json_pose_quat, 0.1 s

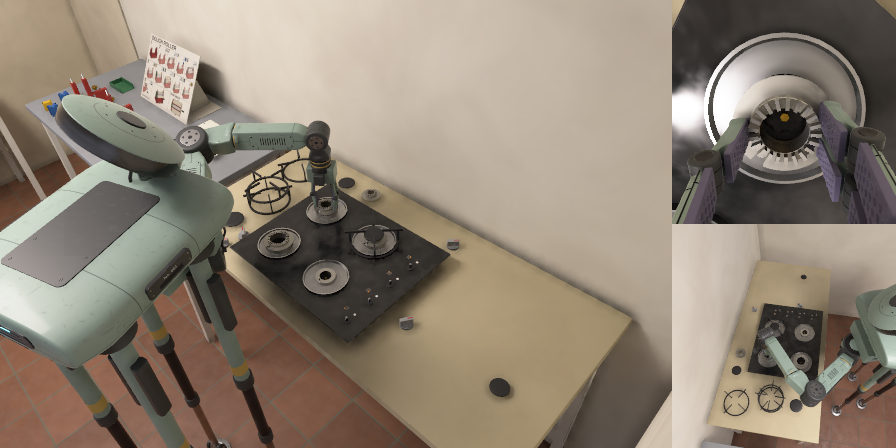R 664 -120 910, 0 0 -100, 27 -96 0, 50. Base. Camera -442 -815 1972, 64 38 -66, 45 -89 -8
{"arm": {"position": [0.664, -0.120, 0.910], "rotation": [0.002, -0.991, -0.137, -0.001], "gripper": 0.050}, "base": [0.000, 0.000, 0.000]}

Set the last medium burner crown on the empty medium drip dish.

{"arm": {"position": [0.664, -0.120, 0.905], "gripper": 0.039}}
